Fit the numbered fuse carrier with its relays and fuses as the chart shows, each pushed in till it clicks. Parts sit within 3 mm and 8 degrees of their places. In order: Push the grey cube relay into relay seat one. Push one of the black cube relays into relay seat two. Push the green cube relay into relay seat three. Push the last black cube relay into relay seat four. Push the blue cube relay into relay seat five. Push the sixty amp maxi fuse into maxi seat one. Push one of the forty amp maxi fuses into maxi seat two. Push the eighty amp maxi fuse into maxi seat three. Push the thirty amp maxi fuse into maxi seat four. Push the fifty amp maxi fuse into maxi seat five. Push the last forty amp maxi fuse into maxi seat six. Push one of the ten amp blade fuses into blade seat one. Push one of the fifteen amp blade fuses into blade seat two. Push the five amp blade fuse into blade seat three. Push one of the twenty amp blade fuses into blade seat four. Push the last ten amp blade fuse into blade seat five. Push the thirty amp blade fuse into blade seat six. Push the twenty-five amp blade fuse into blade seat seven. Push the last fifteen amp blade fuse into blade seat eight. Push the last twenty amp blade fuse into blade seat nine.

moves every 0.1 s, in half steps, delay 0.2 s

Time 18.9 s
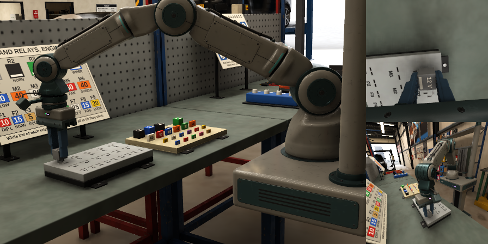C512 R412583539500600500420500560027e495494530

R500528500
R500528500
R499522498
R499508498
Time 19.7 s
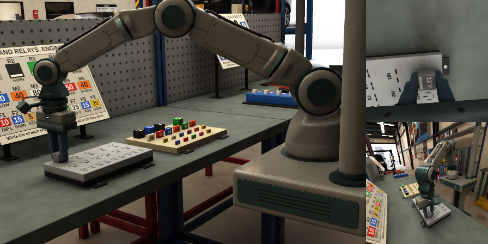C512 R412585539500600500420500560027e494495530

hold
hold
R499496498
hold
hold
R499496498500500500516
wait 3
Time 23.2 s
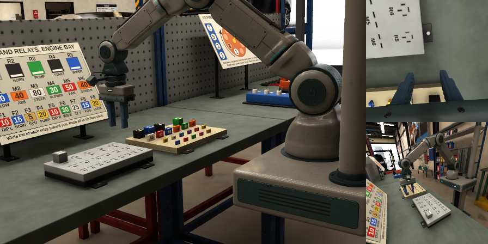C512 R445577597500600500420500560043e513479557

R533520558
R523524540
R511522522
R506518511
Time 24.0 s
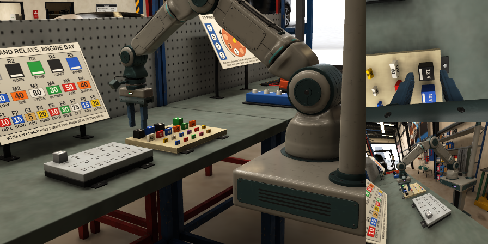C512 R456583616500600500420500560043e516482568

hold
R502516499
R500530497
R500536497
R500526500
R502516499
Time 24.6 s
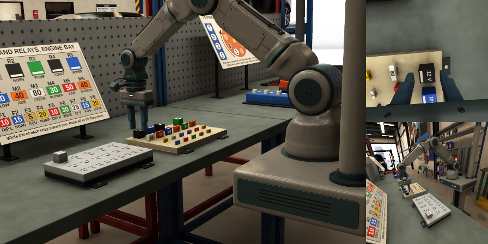C512 R456585615500600500420500560043e516483568

hold
R500502500
hold
R500500500500500500481
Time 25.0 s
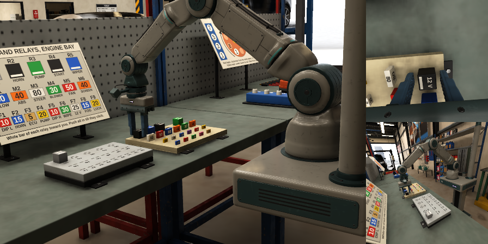C512 R456589615500600500420500560043e515484569

hold
R500500500
hold
R500500500500500500495
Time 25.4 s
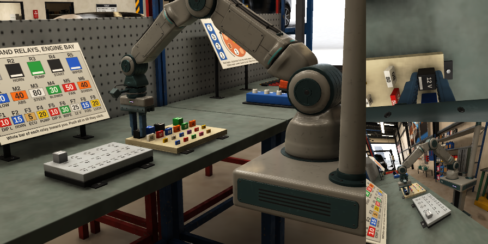C512 R456589615500600500420500560027e515484569

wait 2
R500474500500500500490
R500448500
R495428494
R490430483
R476442458
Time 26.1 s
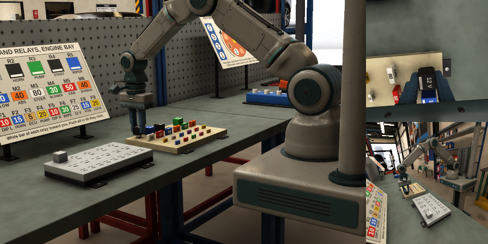C512 R456585615500600500420500560027e516482568

R465458436e490482457
R453476418
R448488411
R447496407
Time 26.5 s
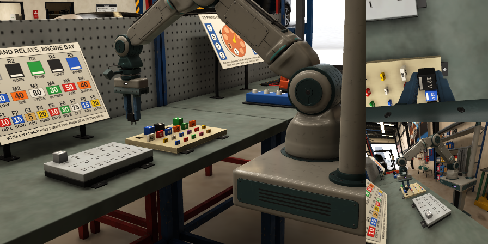C512 R452573608500600500420500560027e517477562

R447498407
R447500407
R447500407
R447500407
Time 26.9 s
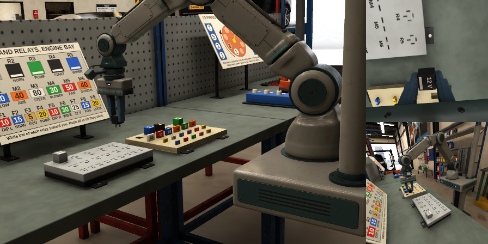C512 R442571589500600500420500560027e513477553

R447500407
R446502408
R449504409
R452512416
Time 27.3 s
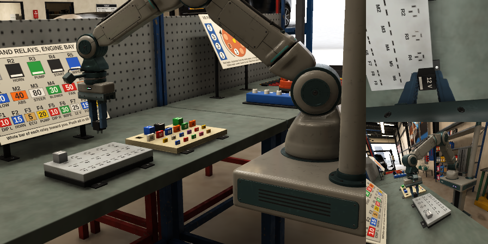C512 R431571571500600500420500560027e508479545

R459520428
R470530447
R480534463e479524478
R490534480e484518485
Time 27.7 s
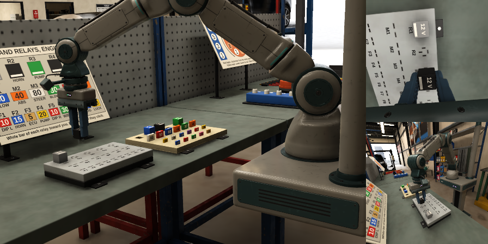C512 R422574554500600500420500560027e502484537

R496528491
R499516498
hold
hold
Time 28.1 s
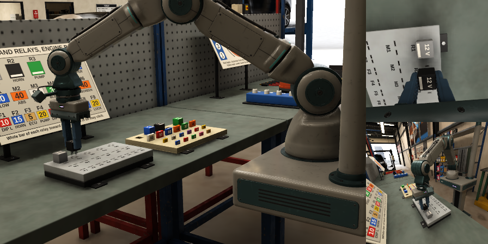C512 R419580548500600500420500560027e499487534

R501502502
R501506502
R501510502
R500514500
R500518500
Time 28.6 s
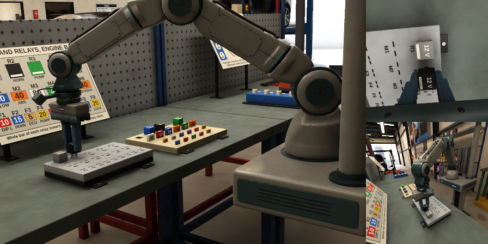C512 R419581548500600500420500560027e499488535

R500522500
R500526500
R500528500
R500528500
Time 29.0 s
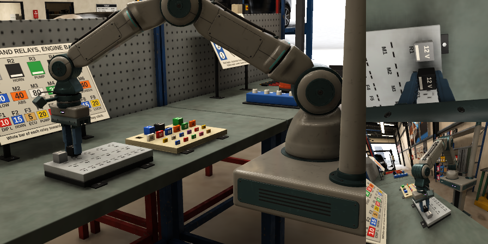C512 R419583548500600500420500560027e498489535

R500522500
R500510500
R500500500
R500498500
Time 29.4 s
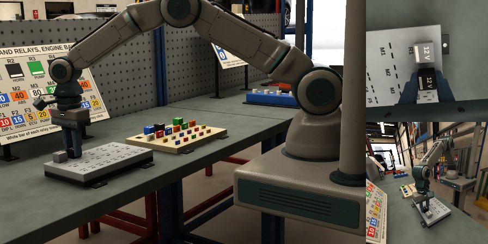C512 R419585548500600500420500560027e498490535

hold
hold
hold
R500498500499498498516
hold
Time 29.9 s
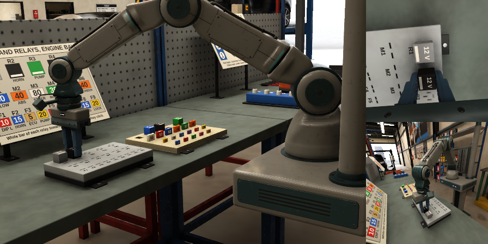C512 R419585548500600500420500560027e498489535

hold
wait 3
R500484500
R502466503
R512460519
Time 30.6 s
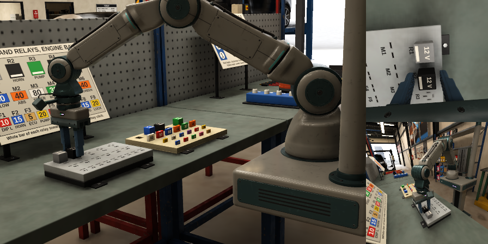C512 R419585548500600500420501559043e498490535

R526472538
R543482567
R556486588
R566490601
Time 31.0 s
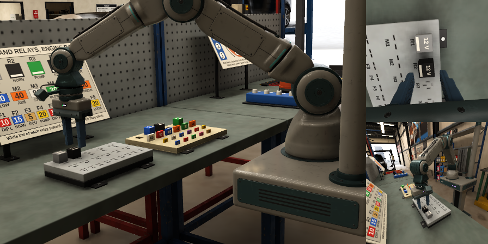C512 R421578552500600500419501559043e501486537

R566496601
R567500602
R565498603e530482540
R567498602
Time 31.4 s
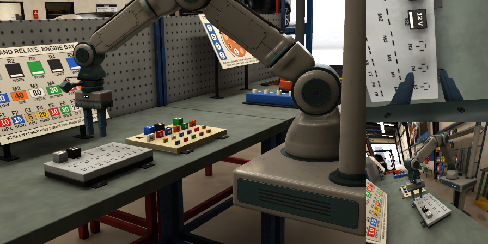C512 R433577571500600500419500559043e508479546

R566498601
R567502602
R565500603
R564500602
